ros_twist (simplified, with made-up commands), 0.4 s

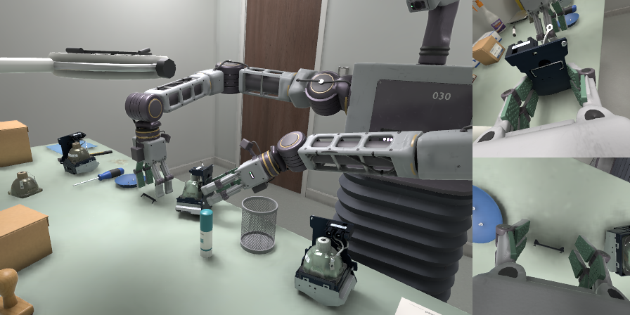R 431 -602 34, -7 1 -100, 14 99 0, 83. L 399 -405 66, 35 -78 -53, -93 -34 -11, 65. Camera 982 39 397, -79 -52 -31, -56 83 3

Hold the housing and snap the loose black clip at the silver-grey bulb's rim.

right_twist: {linear: {x: -0.002, y: 0.001, z: -0.012}, angular: {x: -0.01, y: -0.01, z: 0.00}}
right_gripper: {position: 0.074}
left_twist: {linear: {x: 0.000, y: 0.000, z: 0.000}, angular: {x: 0.00, y: 0.00, z: 0.00}}
left_gripper: {position: 0.055}
